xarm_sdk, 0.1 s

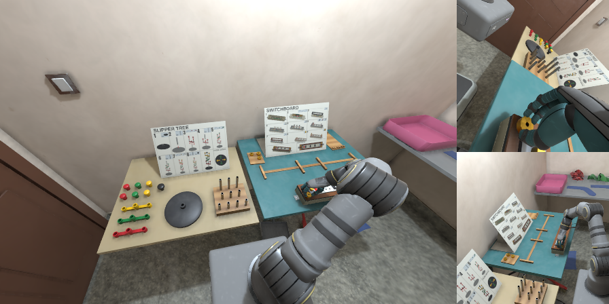R 321 -287 70, -1 0 -100, 39 92 -1, 16, tips 11 24 104, 21 53 105, 5 53 105. Base. Head -10 44. Camera 20 143 694, 71 -12 -69, -17 -98 0
arm.set_servo_cartesian([320.6, -286.5, 69.6, -179.4, -0.7, 156.9])
arm.set_gripper_position(171)
arm.move_thumb(10.9, 24.5, 104.2)
arm.move_index(20.9, 53.4, 105.2)
arm.move_middle(4.6, 53.2, 104.7)
base.move(0.0, 0.0, 0.0)
head.move(-9.9, 43.9)

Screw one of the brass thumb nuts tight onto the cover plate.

arm.set_servo_cartesian([321.0, -286.8, 69.5, -179.7, -0.2, 121.4])
arm.set_gripper_position(15)
arm.move_thumb(14.7, 41.0, 99.4)
arm.move_index(19.3, 45.5, 102.6)
arm.move_middle(4.6, 46.2, 102.7)
base.move(0.0, 0.2, 0.0)
